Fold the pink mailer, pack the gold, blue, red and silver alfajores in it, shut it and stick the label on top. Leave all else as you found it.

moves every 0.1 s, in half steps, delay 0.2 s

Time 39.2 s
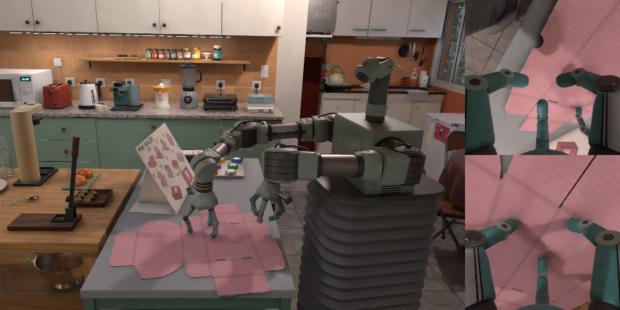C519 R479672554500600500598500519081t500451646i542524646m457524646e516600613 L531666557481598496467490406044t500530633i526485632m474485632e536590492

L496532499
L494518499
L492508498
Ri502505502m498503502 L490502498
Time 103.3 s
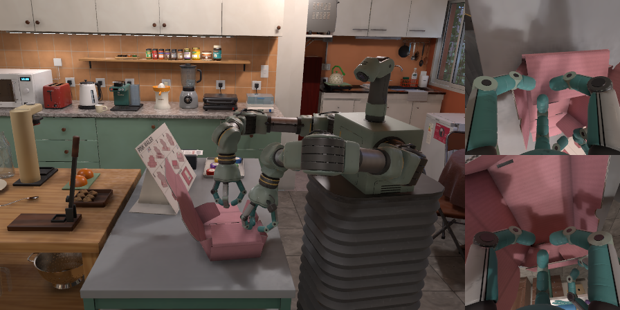C519 R500646548504598482577486438024t500480633i517510633m483510632e516591622 L519651517476597496426479436023t500520632i517491633m483491633e555570457

R570502611471562475500 L443508553503500476500
R595504592469560471500 L437522554504500474500
R612506578470558467500 L440550550505500477500
R612506567472554467500 L447578546504500480500i500499500
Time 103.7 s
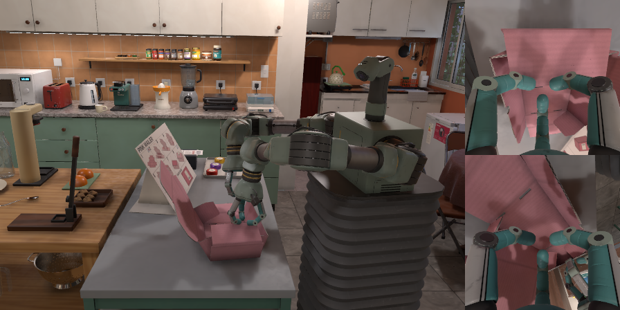C519 R509646568506593464547465419024t500480633i517510633m483510632e524602652 L511651525488599497424489436023t500520632i517491633m483491633e549570465

R582504546481538475500 L467604530503500486500
R546500524 L483616513501500494500t500501501i502500502
L495614495t500504505i504501505
R493502492502500500500 L495502495500500500500t500505506i505499506m502501498
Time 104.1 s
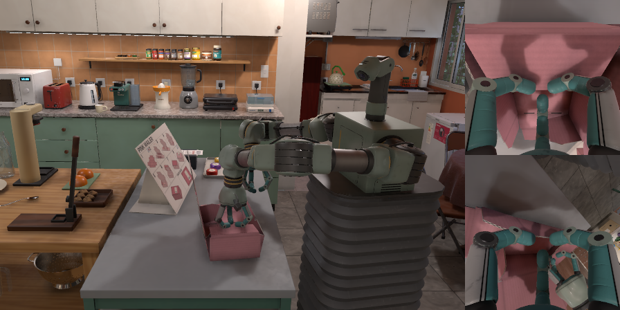C519 R526647579508585448516448416024t500480633i517510633m483510632e539612673 L503659533499600499423499436018t500515627i513490627m483490633e541579477

L493502494t500503506i502501506m505503497
Lt500501504i500502504m507504495
Lt500500502i497503501
Lt500500502m503502498
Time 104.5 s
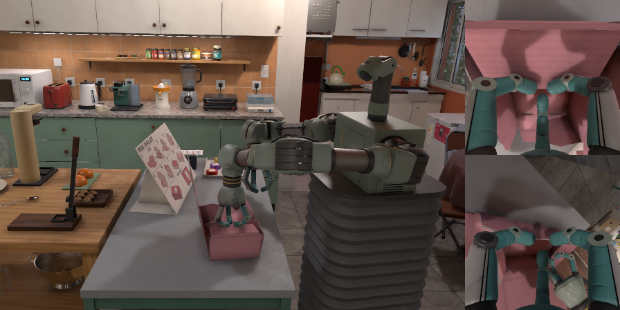C519 R527647578508585448516448416024t500480633i517510633m483510632e540613674 L502659534500600497424498436018t500516628i514491627m485491631e540580480

hold
L511504496t500500503i499501502
L507502495i499501501
R500498498 L505500495
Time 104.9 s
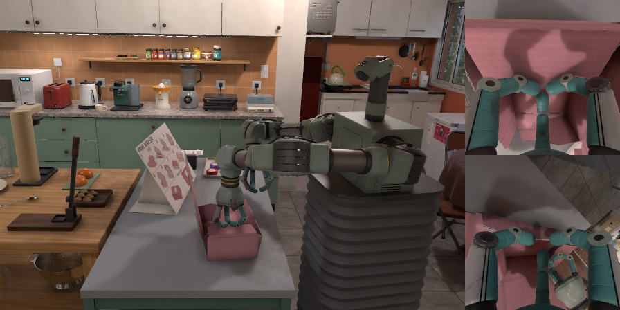C519 R526647578508585448516448416024t500480633i517510633m483510632e540613674 L501659533499600499424498436009t500514628i511494627m490494628e541579479

hold
L505498497
L505498497t500502502i501499501m499499501
Lt500503502i503498502m498498502
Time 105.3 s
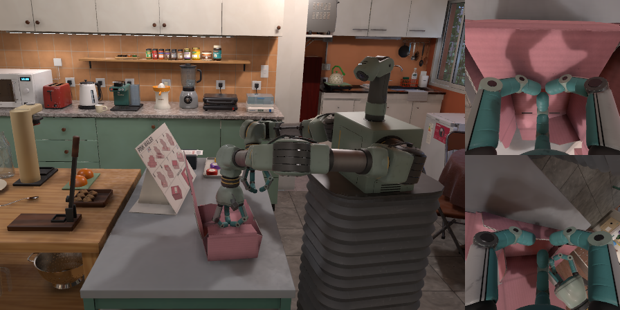C519 R526647578508585448516448416024t500480633i517510633m483510632e540613674 L501659533499600499423499436008t500513628i510494628m490495628e541579479

Lt500507504i507496504m493496504
Lt500508505i507496504
Lt500508505i508496504
R497498497502500500500t500495500i504502500m496502500 Lt500507505i507496504
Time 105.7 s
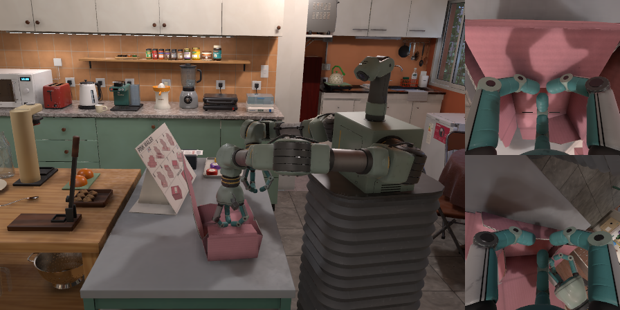C519 R526647578508585448516448416024t500480633i517510633m483510632e540612674 L501659533499600499424499436012t500515629i511493629m488493630e541579479

R474498488513502507500t500494500i505503500m494503500 Lt500507505i506496504m499499501
R445498478526504514500 Li506496504
R424498471535504520500 Lt500506504
R415498467540506523500 Lt500506504i505497504
